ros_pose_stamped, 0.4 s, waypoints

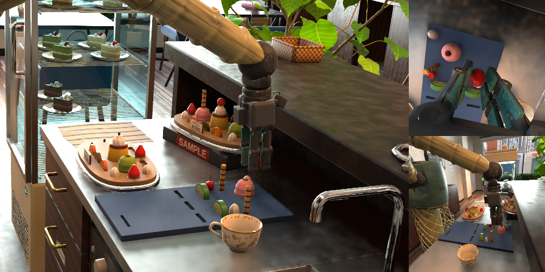R 898 -299 130, 9 1 -100, 17 -98 0, 25. Base. Camera 466 -1687 657, 21 93 -31, 98 -19 8
pose: {position: {x: 0.8981, y: -0.2992, z: 0.1303}, orientation: {x: -0.995, y: -0.088, z: -0.047, w: 0.003}}
gripper: {position: 0.0254}
base: {forward: 0.0000, left: 0.0000, turn_left: 0.000}

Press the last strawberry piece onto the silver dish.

pose: {position: {x: 0.7961, y: -0.1708, z: 0.1307}, orientation: {x: -0.995, y: -0.088, z: -0.044, w: 0.003}}
gripper: {position: 0.0140}
